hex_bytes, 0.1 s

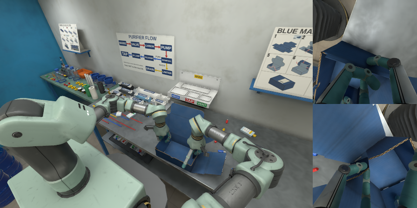R 166 723 481, 2 100 2, -98 1 20, 70, tips 0 -2 144, 99 60 124, -7 9 139. L -16 718 582, 3 100 4, -42 -2 91, 21, tips 0 13 138, -18 10 95, -17 -14 150. Base. Camera 784, -5 59 80, 100 8 0

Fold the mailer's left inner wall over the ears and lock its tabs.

80080080080080080086F800800800800800800800800800800800800800800800F4F800811805800800800800800800800800800
